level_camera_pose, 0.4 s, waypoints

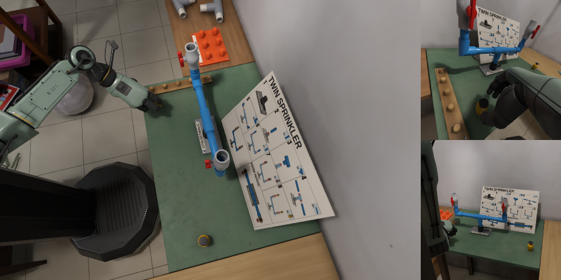R -245 743 445, 20 95 24, 78 0 -63, 47, tips 20 23 149, 31 89 150, 8 89 149, -13 48 79. Base. Camera 821, -2 94 35, 100 2 0
R439686361520595524578500437047t500500500i500500500m500500500r500500500 B500500500

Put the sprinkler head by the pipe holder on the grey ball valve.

R440693363519595523578500438040t500508499i500495499m500497500r500501498 B500500499
